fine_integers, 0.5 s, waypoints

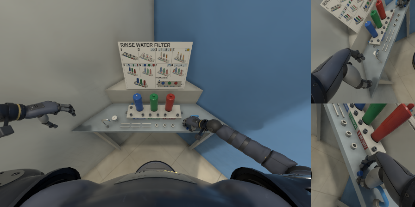R 410 -233 21, 0 -1 -100, 77 64 0, 31, tips 15 24 124, 24 69 125, 6 70 125, -10 40 66, -21 39 59. L 347 443 282, 1 0 -100, -79 62 0, 68, tips 15 -5 124, 24 -89 126, 6 -88 125, -10 -40 66, -22 -39 60. Base. Head 0 55. Camera 122 0 737, 57 0 -82, 0 -100 0
41011,-23345,2083,13369,28409,-91,3073,1486,2381,12432,2394,6950,12517,640,6956,12512,-973,4011,6604,-2143,3935,5930,34677,44271,28236,-13700,28205,-9,6831,1510,-509,12448,2380,-8854,12563,586,-8825,12497,-955,-3986,6567,-2157,-3922,5954,0,0,0,-5,9599

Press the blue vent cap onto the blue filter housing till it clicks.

41022,-23402,1836,13269,28487,36,2113,1486,2831,12432,2393,6550,12517,640,6506,12512,-976,4020,6545,-2126,3936,5933,34735,44222,28260,-13699,28204,-10,6919,1507,-509,12447,2449,-8845,12552,587,-8879,12499,-967,-3924,6440,-2121,-3915,5868,6,-1,10,1,9597
